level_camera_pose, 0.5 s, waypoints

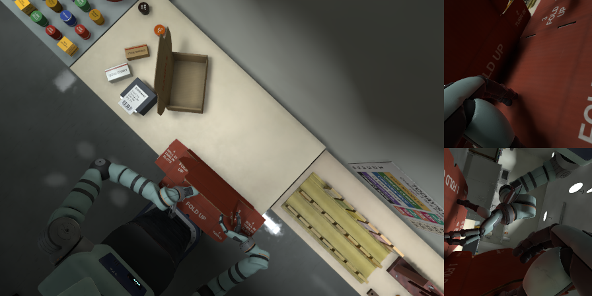R 26 1177 -183, -11 35 93, -91 -41 5, 51, tips 11 7 104, 18 70 106, 3 71 105. L -128 1291 -94, 3 100 1, -96 3 -29, 81, tips 13 7 103, 18 -89 104, 3 -90 105. Base. Camera 2084, 0 100 8, 100 0 0
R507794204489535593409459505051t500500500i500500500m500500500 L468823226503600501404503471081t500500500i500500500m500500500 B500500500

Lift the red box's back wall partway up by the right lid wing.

R518790217483543589418444511045t502506500m500499500 L468826226499600499404498471069t500499500m503506502
